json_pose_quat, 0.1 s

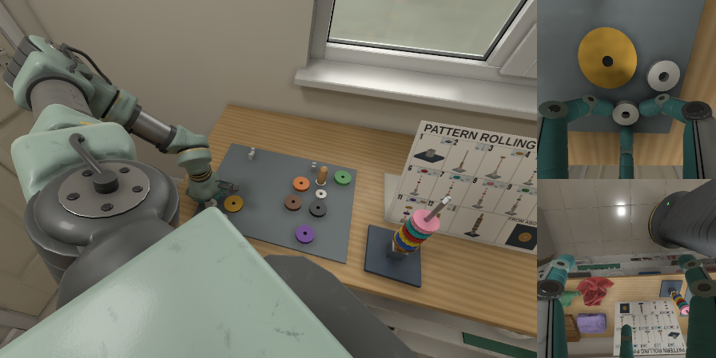R 386 -399 465, 0 0 -100, 0 100 0, 142, tips 0 -82 147, 71 41 147, -71 41 147. L 224 491 12, 0 0 -100, -45 -89 0, 37, tips 0 26 132, 23 -13 132, -23 -13 132. Base. Head 48 52. Camera 74 56 695, 40 45 -79, 74 -67 0
{"right": {"position": [0.386, -0.399, 0.465], "rotation": [0.001, -0.001, -1.000, 0.000], "gripper": 0.142, "thumb": [0.000, -0.082, 0.147], "index": [0.071, 0.041, 0.147], "middle": [-0.071, 0.041, 0.147]}, "left": {"position": [0.224, 0.491, 0.012], "rotation": [0.001, 0.973, -0.230, 0.002], "gripper": 0.037, "thumb": [0.000, 0.026, 0.132], "index": [0.023, -0.013, 0.132], "middle": [-0.023, -0.013, 0.132]}, "base": [0.000, 0.000, 0.000], "head": [0.839, 0.916]}

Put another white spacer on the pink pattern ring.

{"right": {"position": [0.385, -0.399, 0.465], "rotation": [0.000, -0.001, -1.000, -0.001]}, "left": {"position": [0.224, 0.490, 0.007], "rotation": [0.001, 0.973, -0.230, 0.003], "gripper": 0.035, "thumb": [0.000, 0.026, 0.131], "index": [0.021, -0.012, 0.131], "middle": [-0.021, -0.012, 0.131]}}
